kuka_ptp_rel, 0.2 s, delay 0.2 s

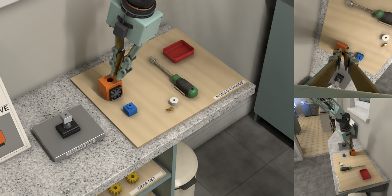R joints 59 46 88 2 31 -74, 523 -820 112, 14 -21 -97, -22 95 -24, 8. Torso joints 146. Base. Camera 1123 78 1053, -44 -56 -70, -78 62 -1

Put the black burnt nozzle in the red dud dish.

PTP_REL {A1 2.51, A2 -1.34, A3 5.55, A4 0.15, A5 -8.08, A6 11.73}
GRIP(0.0)
